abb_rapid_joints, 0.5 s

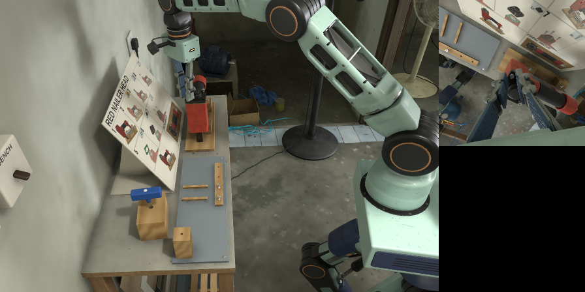R joints 17 45 -16 57 11 79 -87, 596 -268 219, 0 -1 -100, 83 -56 0, 17. Torso joints 328. Base. Camera 293 633 783, 17 -75 -64, -98 -19 -4
MoveAbsJ [17.4,45.0,-15.9,57.4,11.1,78.7,-86.8], vmax, fine, tool0;
g_MoveTo 17.2;
Set_torso [328.2];
Set_base [0.0,0.0,0.0];

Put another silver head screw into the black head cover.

MoveAbsJ [8.6,33.1,-19.9,75.0,10.8,74.0,-73.6], vmax, fine, tool0;
g_MoveTo 23.2;
Set_base [-0.2,0.2,0.0];
